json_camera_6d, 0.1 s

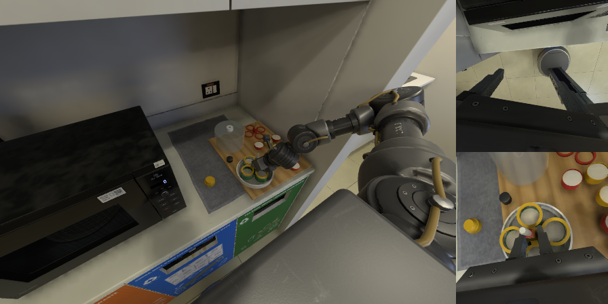R 129 53 752, -30 20 93, 86 -37 35, 21. L -439 185 191, 0 69 72, 98 -15 14, 110. Base. Head -32 46. Camera 1578, 0 -69 -72
{"right": {"position": [0.129, 0.053, 0.752], "rotation": [-0.412, -0.909, 0.059, 0.861, -0.368, 0.351], "gripper": 0.021}, "left": {"position": [-0.439, 0.185, 0.191], "rotation": [-0.205, -0.704, 0.680, 0.979, -0.150, 0.140], "gripper": 0.110}, "base": [0.000, 0.000, 0.000], "head": [-0.557, 0.803]}

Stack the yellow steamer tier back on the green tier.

{"right": {"position": [0.129, 0.053, 0.752], "rotation": [-0.410, -0.910, 0.060, 0.863, -0.365, 0.348], "gripper": 0.000}, "left": {"position": [-0.439, 0.185, 0.191], "rotation": [-0.205, -0.704, 0.680, 0.979, -0.150, 0.140], "gripper": 0.110}, "base": [0.000, 0.000, -0.001], "head": [-0.557, 0.803]}
